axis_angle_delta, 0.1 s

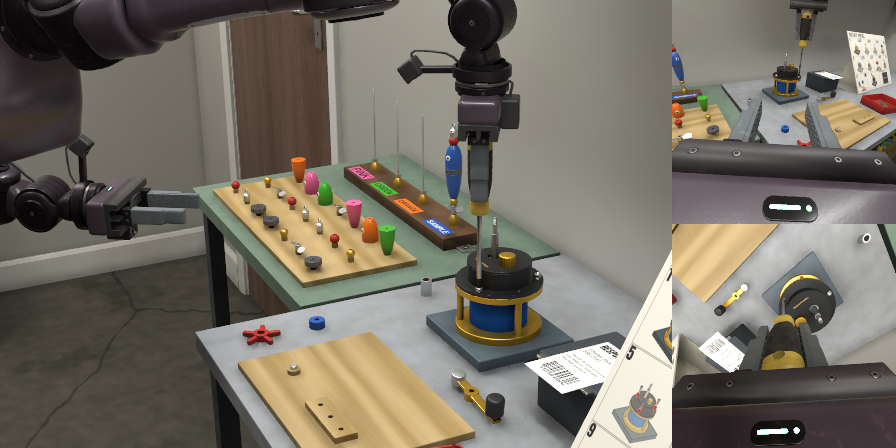R 447 -463 230, 0 0 -100, 86 51 -1, 33. L 296 -76 162, 50 -87 1, -87 -50 0, 49. Base. Camera -629 -1207 693, 69 63 -36, 67 -75 -4

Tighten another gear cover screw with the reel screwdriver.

right position: 0.1 -0.1 0.2; rotation: 0.65 -0.31 0.69 0.7; gripper: 0.0
left position: 0.1 0.0 0.0
base: 0.0 0.0 0.0
